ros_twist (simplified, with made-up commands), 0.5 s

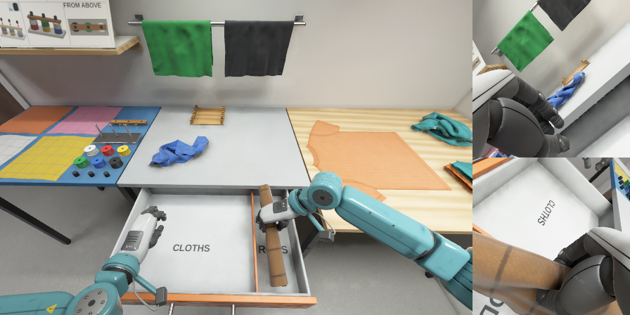R 418 -107 747, -1 -6 -100, 14 99 -7, 3, tips 15 41 123, 21 59 125, 4 58 124. L 407 208 807, 57 0 -82, -82 1 -57, 10, tips 15 -35 125, 21 -59 125, 4 -60 125. Base. Head 0 45. Camera 180 0 1291, 71 0 -71, 0 -100 0

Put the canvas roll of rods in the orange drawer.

right_twist: {linear: {x: 0.000, y: 0.006, z: -0.039}, angular: {x: -0.06, y: 0.01, z: -0.07}}
right_gripper: {position: 0.000}
right_thumb: {thumb_x: 0.000, thumb_y: 0.000, thumb_z: 0.000}
right_index: {index_x: 0.000, index_y: 0.000, index_z: 0.000}
right_middle: {middle_x: 0.000, middle_y: 0.000, middle_z: 0.000}
left_twist: {linear: {x: 0.000, y: 0.000, z: 0.000}, angular: {x: 0.00, y: 0.00, z: 0.00}}
left_gripper: {position: 0.010}
left_thumb: {thumb_x: 0.000, thumb_y: 0.000, thumb_z: 0.000}
left_index: {index_x: 0.000, index_y: 0.000, index_z: 0.000}
left_middle: {middle_x: 0.000, middle_y: 0.000, middle_z: 0.000}
cmd_vel: {linear: {x: 0.000, y: 0.000}, angular: {z: 0.000}}
head: {pan: 0.00, tilt: 0.00}
